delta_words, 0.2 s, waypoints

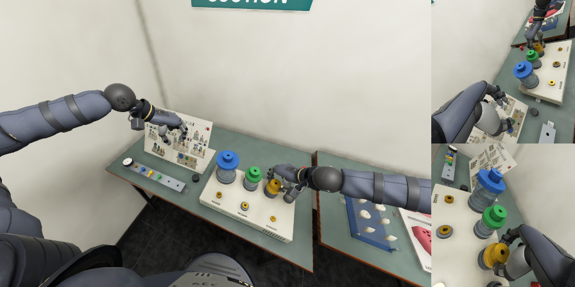R 255 558 291, 0 100 0, -44 0 90, 40, tips 15 19 125, 24 74 125, 6 74 126, -10 41 66, -21 39 60. L -155 391 387, 0 100 0, -88 0 -48, 34, tips 15 -22 125, 24 -71 125, 7 -71 126, -10 -41 65, -21 -39 60. Base. Camera 1471, 0 73 68, 100 0 0

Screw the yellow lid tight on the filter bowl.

R right 0 close 18t500504500i500495500m500494500r500500500l501499500 L right 0 close 1t500500500i500500500m500500500r500500499l500500500 B500500500
